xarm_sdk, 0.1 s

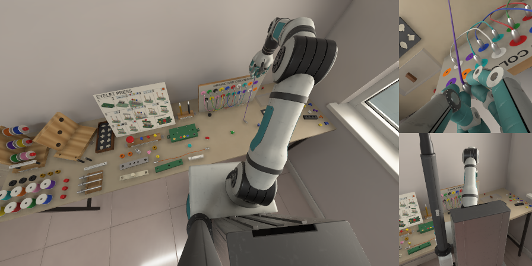R 674 -215 299, 8 2 -100, 98 18 9, 23, tips 0 28 100, 15 -5 147, 10 11 146, -11 12 146, -15 -5 147. Base. Camera 6 180 837, 48 -4 -88, -8 -100 0
arm.set_servo_cartesian([674.0, -215.5, 298.7, 175.0, -0.2, 100.6])
arm.set_gripper_position(126)
arm.move_thumb(0.0, 28.1, 100.2)
arm.move_index(15.2, -5.3, 146.6)
arm.move_middle(10.2, 11.5, 146.4)
arm.move_ring(-10.7, 11.6, 146.4)
arm.move_little(-15.3, -5.1, 146.5)
base.move(0.0, 0.0, 0.0)

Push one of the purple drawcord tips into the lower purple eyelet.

arm.set_servo_cartesian([694.5, -211.6, 288.2, 177.5, -0.3, 100.6])
arm.set_gripper_position(43)
arm.move_thumb(0.0, 27.9, 100.8)
arm.move_middle(-1.9, 10.1, 141.7)
arm.move_ring(1.1, 10.9, 142.2)
arm.move_little(-15.2, -4.6, 146.5)
